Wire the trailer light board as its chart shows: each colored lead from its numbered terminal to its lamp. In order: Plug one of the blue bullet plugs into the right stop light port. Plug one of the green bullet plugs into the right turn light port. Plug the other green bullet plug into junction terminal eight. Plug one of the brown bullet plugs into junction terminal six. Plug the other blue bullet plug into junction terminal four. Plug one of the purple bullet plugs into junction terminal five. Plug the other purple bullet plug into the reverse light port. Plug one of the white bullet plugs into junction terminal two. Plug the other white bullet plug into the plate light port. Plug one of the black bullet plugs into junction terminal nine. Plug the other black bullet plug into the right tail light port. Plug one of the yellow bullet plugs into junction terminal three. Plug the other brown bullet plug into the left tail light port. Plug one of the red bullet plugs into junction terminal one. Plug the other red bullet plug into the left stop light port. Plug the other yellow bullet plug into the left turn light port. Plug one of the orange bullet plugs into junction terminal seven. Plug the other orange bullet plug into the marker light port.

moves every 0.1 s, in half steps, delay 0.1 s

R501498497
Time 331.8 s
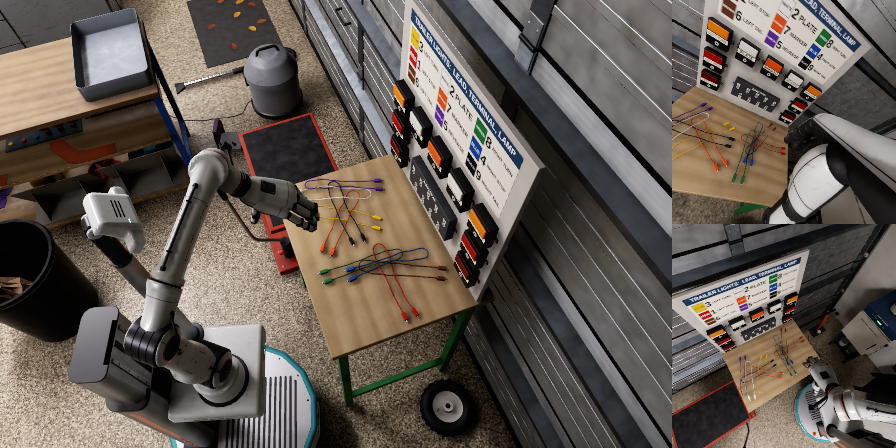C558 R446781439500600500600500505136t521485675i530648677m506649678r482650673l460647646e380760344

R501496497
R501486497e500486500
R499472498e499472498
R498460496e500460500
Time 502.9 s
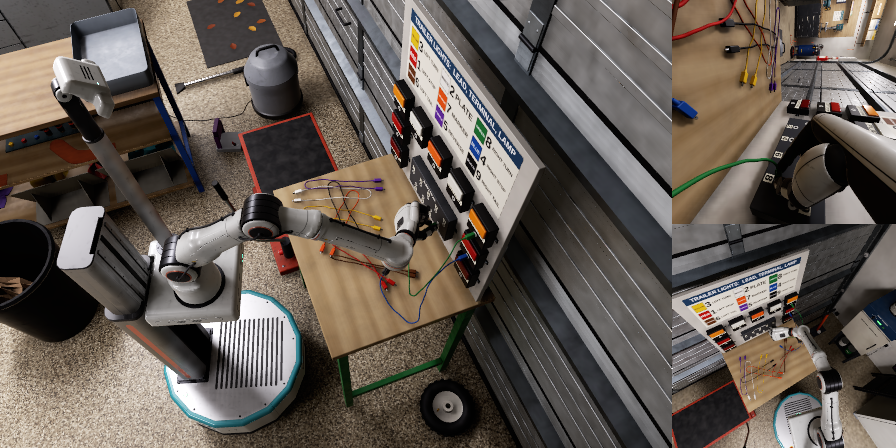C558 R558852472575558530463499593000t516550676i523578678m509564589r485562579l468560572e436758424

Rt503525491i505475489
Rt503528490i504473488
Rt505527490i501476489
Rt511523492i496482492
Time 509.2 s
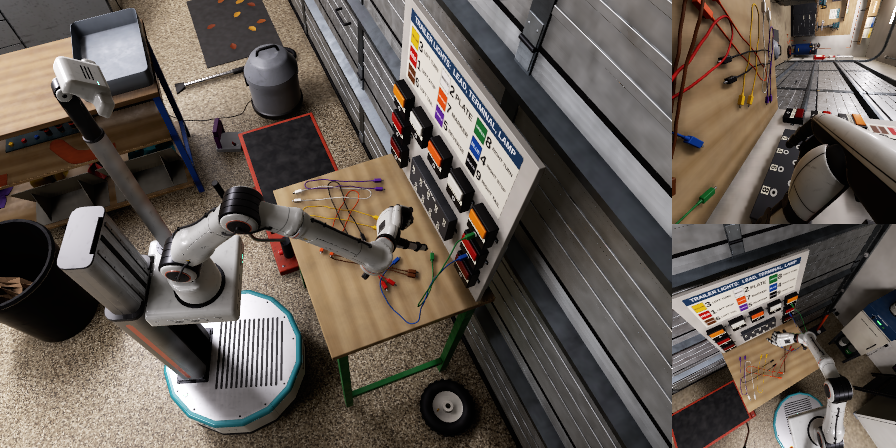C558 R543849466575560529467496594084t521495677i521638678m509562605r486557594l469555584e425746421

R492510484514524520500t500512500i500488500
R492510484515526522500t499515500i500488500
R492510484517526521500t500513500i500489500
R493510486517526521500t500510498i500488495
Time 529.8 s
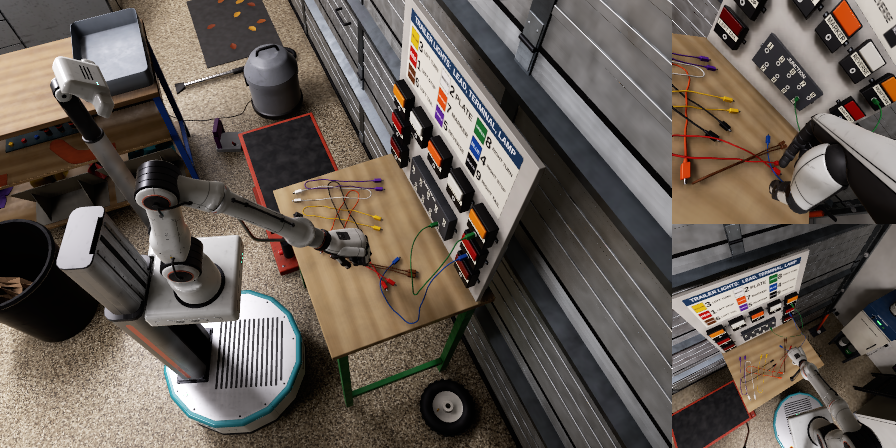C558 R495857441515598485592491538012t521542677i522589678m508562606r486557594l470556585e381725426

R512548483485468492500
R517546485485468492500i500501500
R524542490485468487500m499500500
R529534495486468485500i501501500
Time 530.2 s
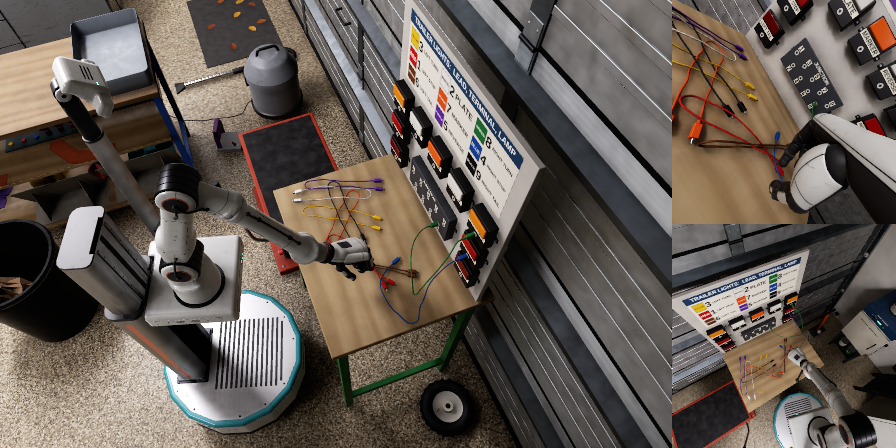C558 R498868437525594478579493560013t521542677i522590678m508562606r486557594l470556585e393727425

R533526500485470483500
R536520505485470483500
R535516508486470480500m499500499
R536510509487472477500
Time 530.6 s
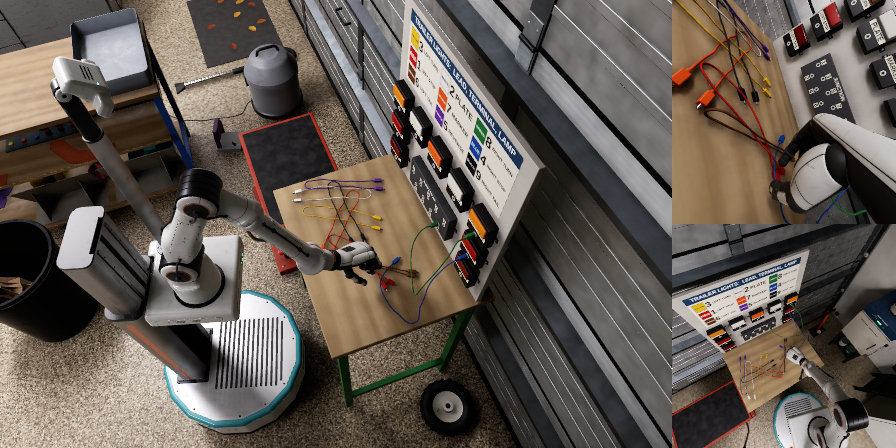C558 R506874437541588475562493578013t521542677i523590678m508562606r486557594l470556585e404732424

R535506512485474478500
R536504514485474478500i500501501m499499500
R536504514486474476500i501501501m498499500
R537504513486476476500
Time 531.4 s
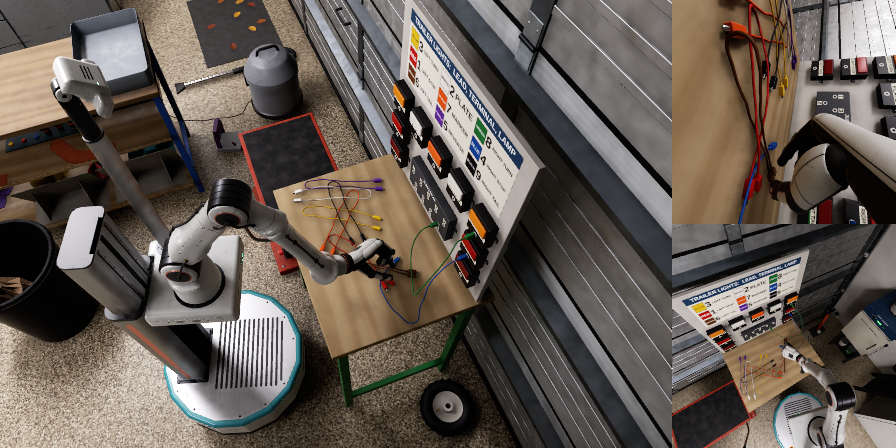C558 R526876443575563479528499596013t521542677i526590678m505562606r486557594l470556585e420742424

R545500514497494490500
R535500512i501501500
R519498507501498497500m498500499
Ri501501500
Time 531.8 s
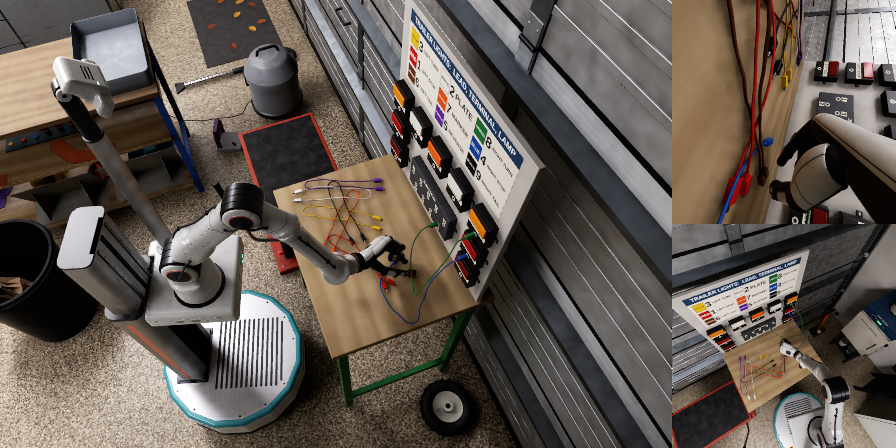C558 R536876447580557481522500597013t521542677i527590678m504562606r486557594l470556585e426747425

hold
Ri501502500m498499500
Ri500502500m496495495
Ri499502500m497499492
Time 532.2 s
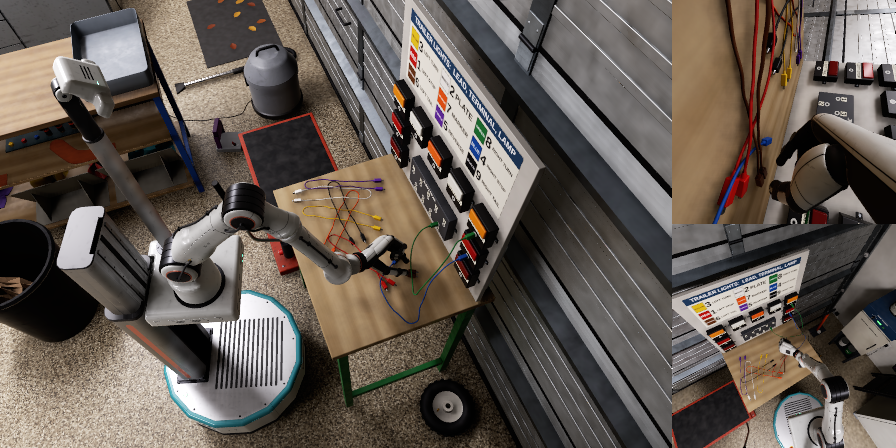C558 R537876447581556482522500598013t521542677i528589678m503562606r486557594l470556585e426747425

Ri497501500m498499492
Ri496500500m499499491
Rm500498492
Ri497499500m501498493
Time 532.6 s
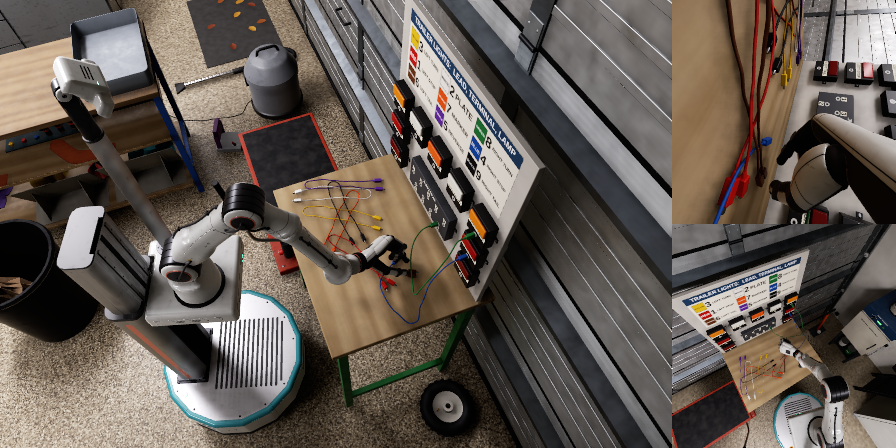C558 R537876447581556482522500598012t521542677i527592678m501559598r486558593l470556585e427747425

Ri498499500
Rm502499498
Rm502500499
Ri499500500m503500500
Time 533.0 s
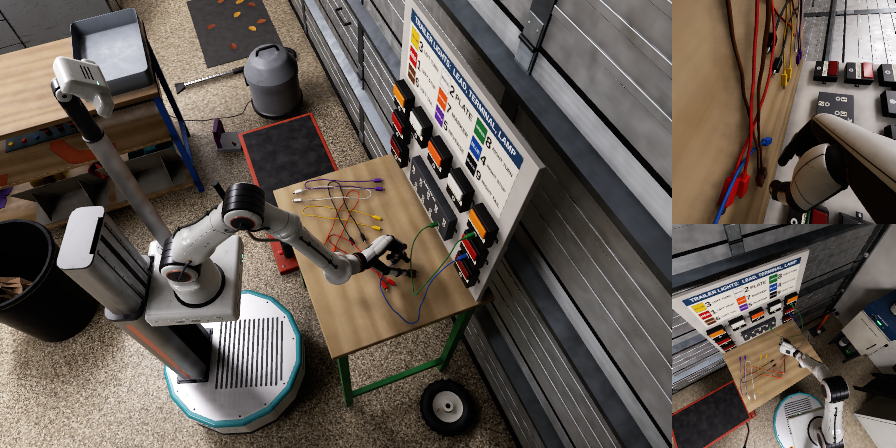C558 R537876447581556482522500598011t521542677i524591678m504557591r486557594l470556585e427747425

Rm503500500
Ri499500500m503500500
hold
R500500500
R517504503
R537510507
R548512508
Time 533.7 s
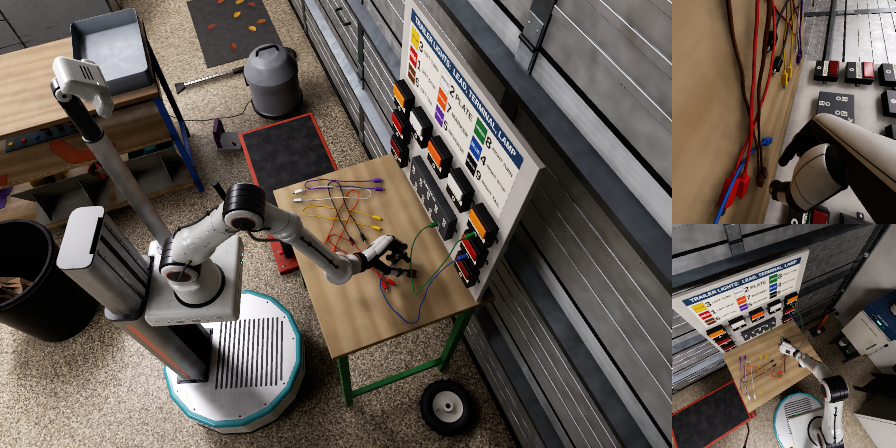C558 R539877447581556482522500598011t521542677i523592678m507557591r486557594l470556585e428748425

R550510507
R544510503
R538512500
R524514499
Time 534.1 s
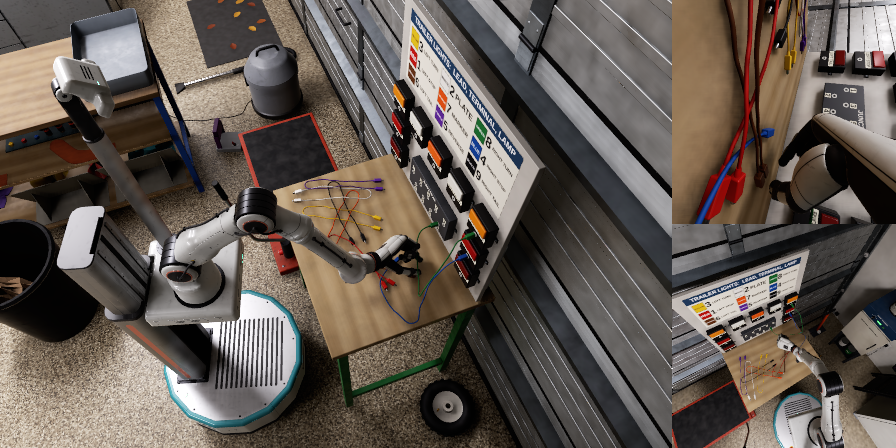C558 R549880449581556482522500598011t521542677i523592678m507557591r486557594l470556585e433754426

R511516499
R500514500
R497510499
R494504496
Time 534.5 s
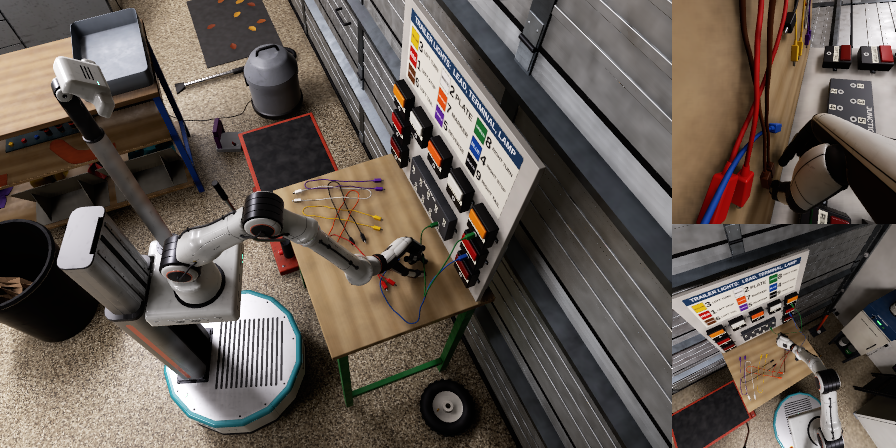C558 R553884449581556482522500598011t521542677i523592678m507557591r486557594l470556585e437758426

R490500494
R487500491
R486500489
R485500487
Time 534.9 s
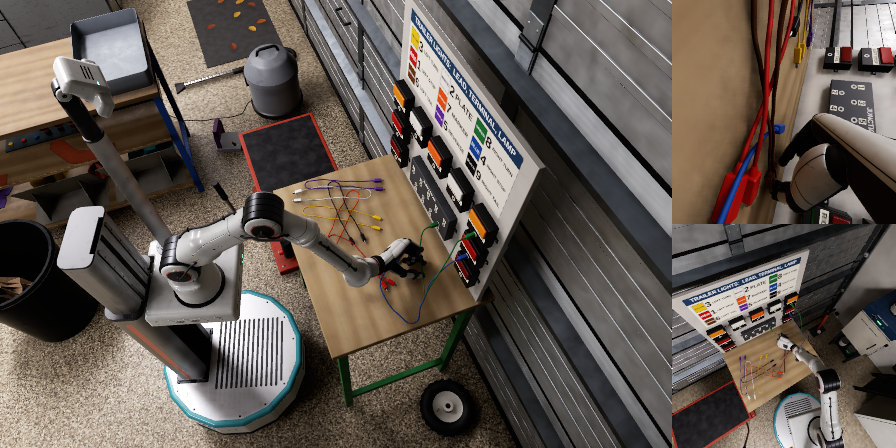C558 R551885448581556482522500598011t521542677i523592678m507557591r486557594l470556585e437758425

R485498483
R486498480
R487498482
R490496489
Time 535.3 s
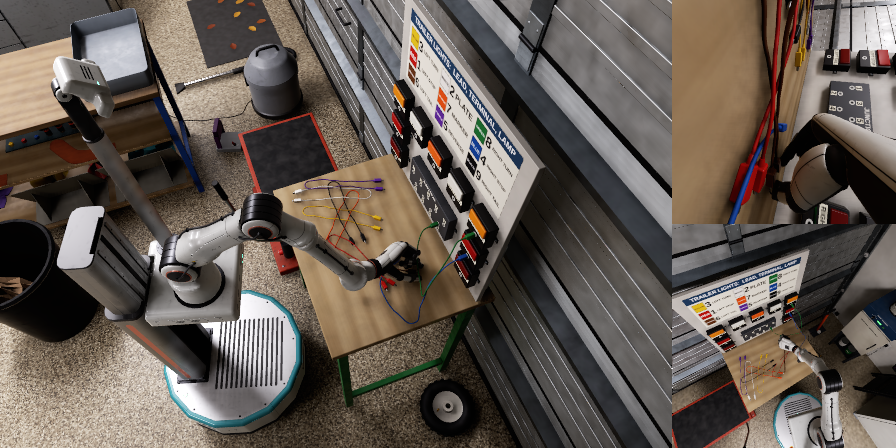C558 R549885445581556482522500598011t521542677i523592678m507557591r486557594l470556585e436757423

R494492496
R497482504
R495474509
R482474513
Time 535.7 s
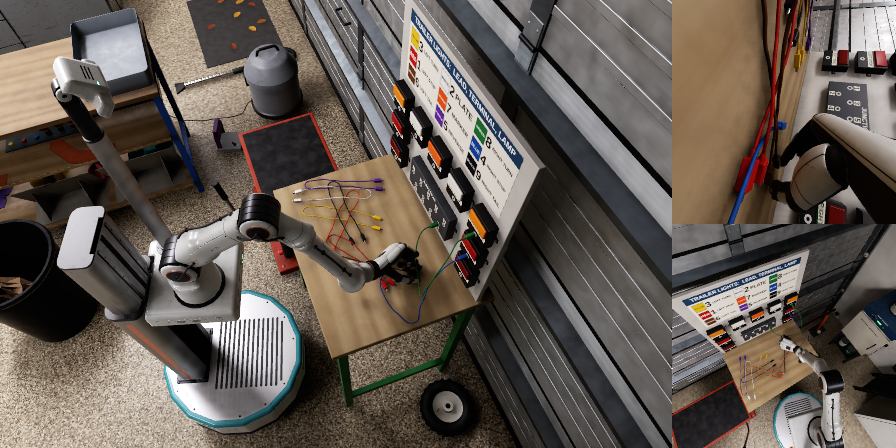C558 R547883444581556482522500598011t521542677i523592678m507557591r486557594l470556585e434756423

R470478517
R469486515
R476494510
R485500505
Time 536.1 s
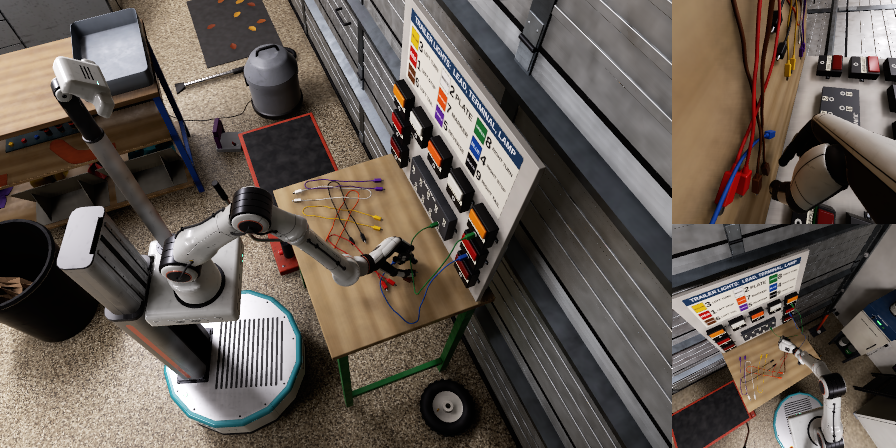C558 R543879447581556482522500598011t521542677i523592678m507557591r486557594l470556585e430751424

hold
hold
hold
hold
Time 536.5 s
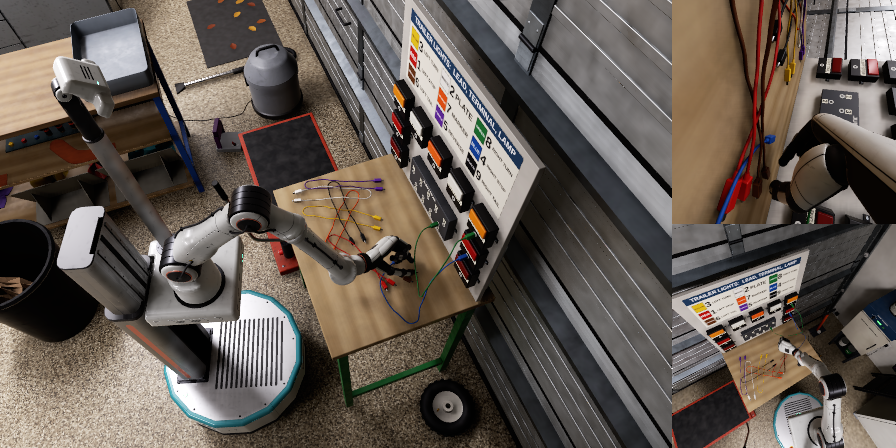C558 R541879448581556482522500598011t521542677i523592678m507557591r486557594l470556585e430750425

hold
hold
hold
hold
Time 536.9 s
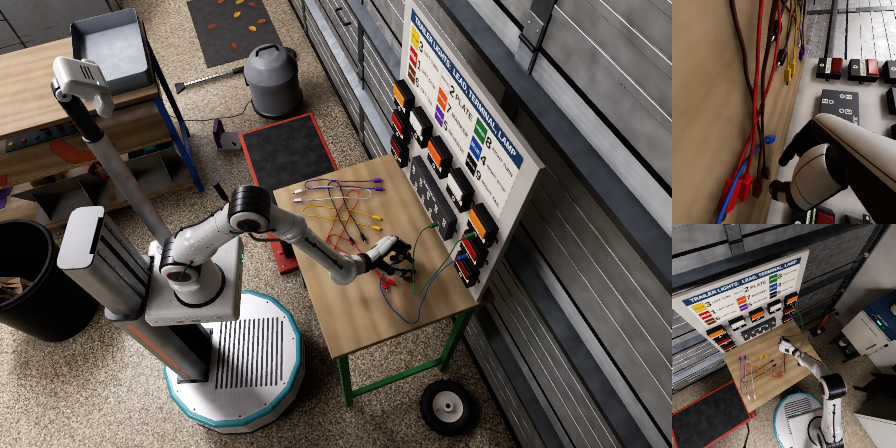C558 R541879448581556482522500598011t521542677i523592678m507557591r486557594l470556585e430750425

hold
hold
hold
R502508499500498496500
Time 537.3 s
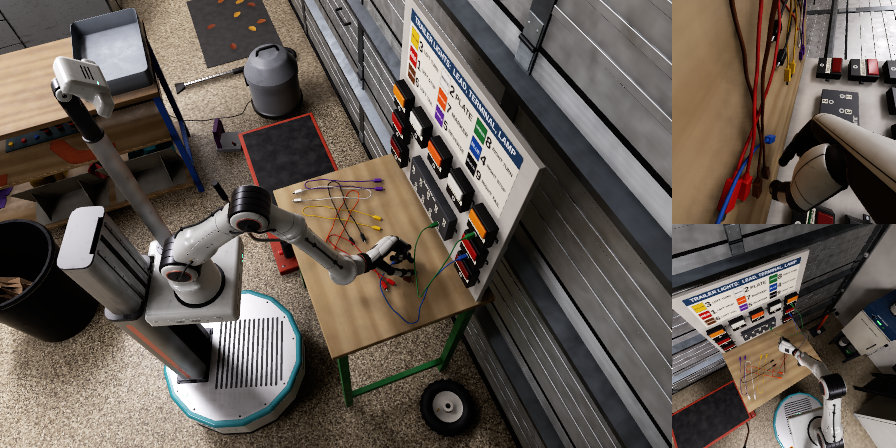C558 R541879448581556482522500598011t521542677i523592678m507557591r486557594l470556585e430750425

R505516497498494492500
R505520497497494490500
R503516496498494492500
R499514498
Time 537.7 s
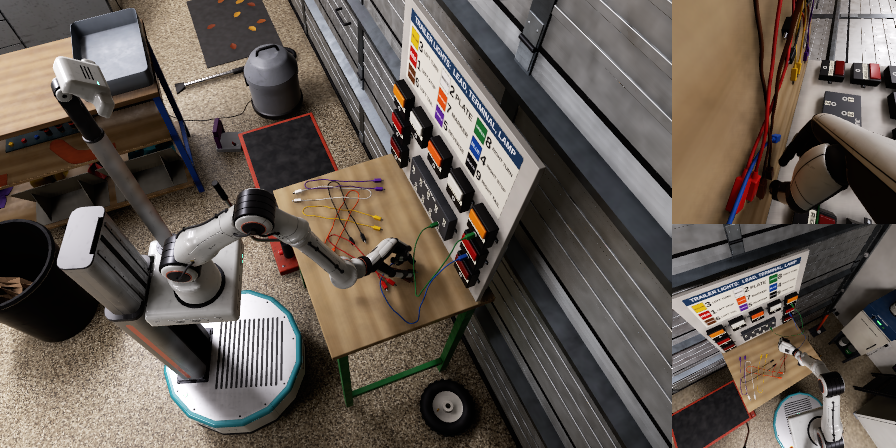C558 R542882448584552484519500598011t521542677i523592678m507557591r486557594l470556585e433754424

R499510498
R497510499
R497508499
hold
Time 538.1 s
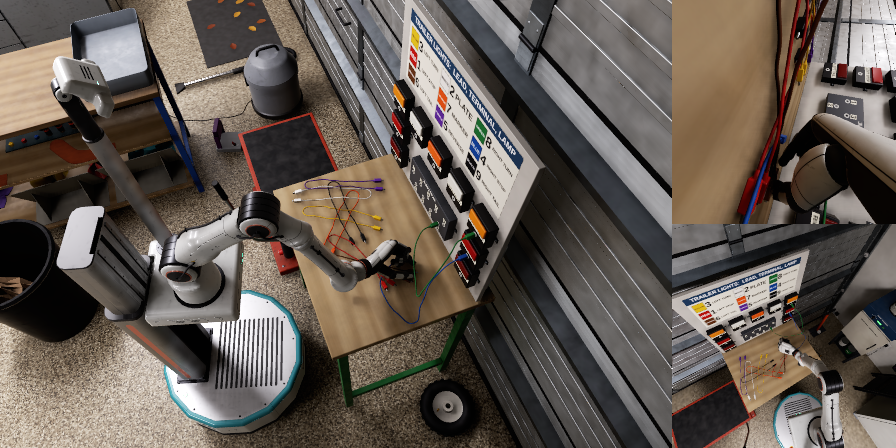C558 R543884448585550485517500599010t518543676i523592678m507557591r486557594l470556585e435756424

hold
hold
R496504497502500499500t503504501i499495500m501505515
hold
Rt504504500i500494499m501504512
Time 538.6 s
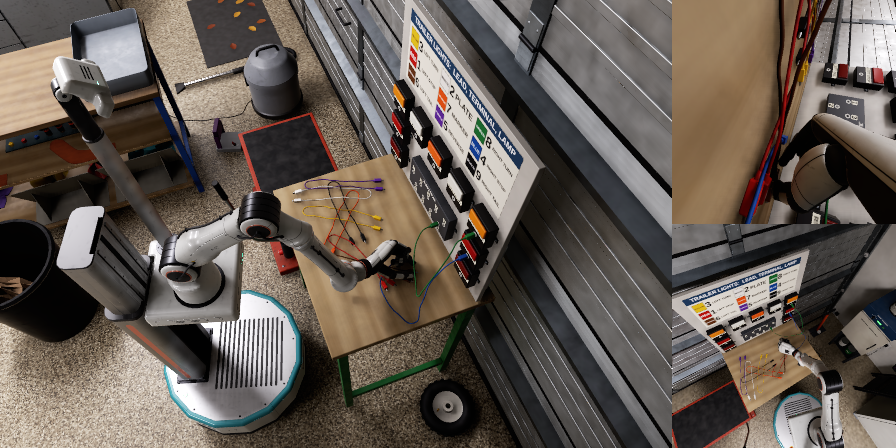C558 R543884448585550485517500599009t518544676i523591679m508558593r486557594l470556585e435756424

Rt503506500i500493500
Rt503505500
Ri500495500
Rt502500500i500498499
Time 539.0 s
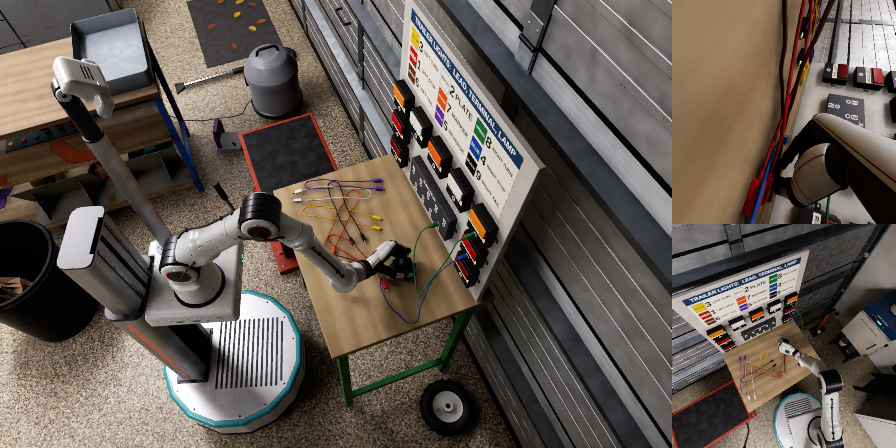C558 R543885448585550485517500599001t519551677i522584679m509562605r486557594l470556585e435757424

Rt503507498i502491497m500500499r500500498l501500498
Rt504515495i503483494m500500495r500500496l501500496
Rt504521492i504479492r500500496
Rt504520493m500500495r500500496l501501496
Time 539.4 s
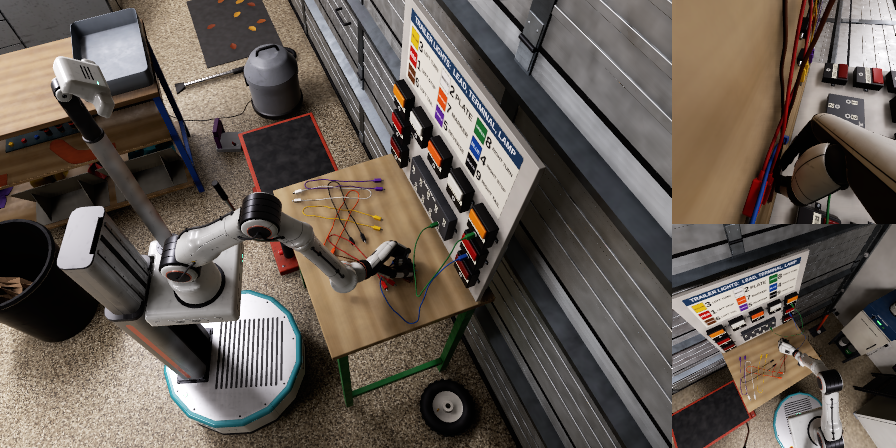C558 R542885448585550485517500599000t519552676i523581678m509562604r486557592l470556583e435757424

Rm500500496r500500496l501501496
Rm500500496r500500496
Rm500500496r500501496l500501497
Rm500500496r500501496l500501497
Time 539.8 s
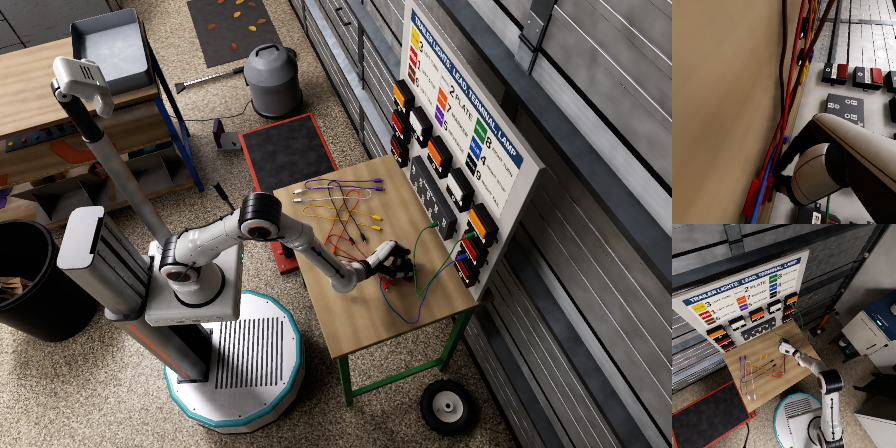C558 R543885448585550486517500599000t520553676i524581678m509562598r486557587l470557578e435757424

Rm500500496r499501496l500501497
Rm500500496r499501496l500501497
Rm500500496l500501497
hold
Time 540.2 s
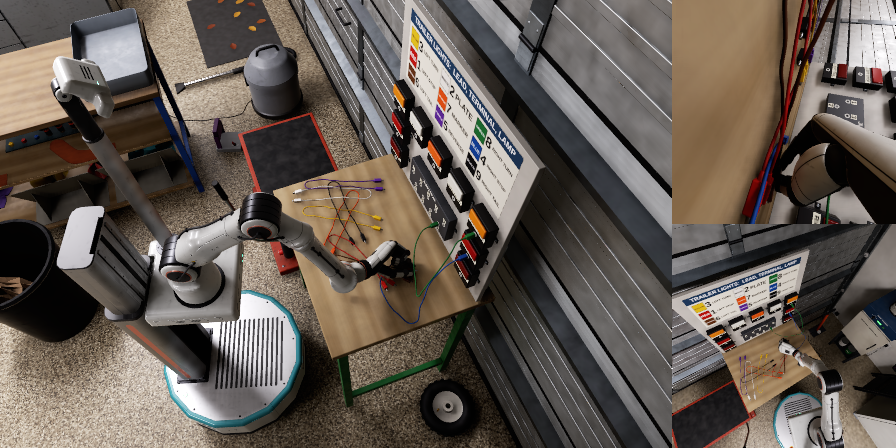C558 R543885448585550486517500599000t520553676i524581678m509562593r486558582l469558575e435757424

Rt502510497i501490497m500500499l500500499
Rt500499500i500499500m500500502r500500501l500499502
Ri500501500
Rt500499500i500501500
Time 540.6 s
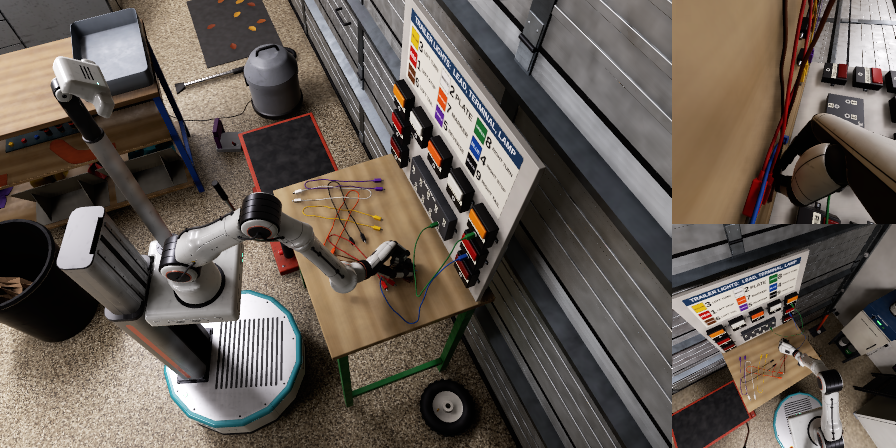C558 R542885447585550486517500599000t519552676i523582678m509562591r486558581l469559573e435757424

Rl501500500
hold
Ri500501500
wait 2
R498502501
R496504500
